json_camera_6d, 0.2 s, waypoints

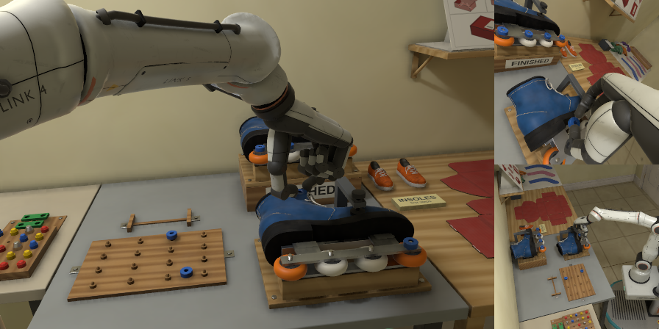R 97 53 725, 4 92 38, 80 -25 54, 7, tips 24 45 155, 26 84 157, 9 64 89, -15 61 79, -31 59 72. Base. Camera 516, -5 -92 -38
{"arm": {"position": [0.097, 0.053, 0.725], "rotation": [-0.594, -0.284, 0.752, 0.803, -0.255, 0.538], "gripper": 0.007, "thumb": [0.024, 0.045, 0.155], "index": [0.026, 0.084, 0.157], "middle": [0.009, 0.064, 0.089], "ring": [-0.015, 0.061, 0.079], "little": [-0.031, 0.059, 0.072]}, "base": [0.000, 0.000, 0.000]}

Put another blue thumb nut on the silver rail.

{"arm": {"position": [0.146, 0.061, 0.708], "rotation": [-0.591, -0.280, 0.756, 0.805, -0.260, 0.533], "gripper": 0.000, "thumb": [0.025, 0.056, 0.150], "index": [0.028, 0.073, 0.152], "middle": [0.009, 0.064, 0.089], "ring": [-0.015, 0.061, 0.079], "little": [-0.031, 0.059, 0.072]}, "base": [0.000, 0.000, 0.000]}
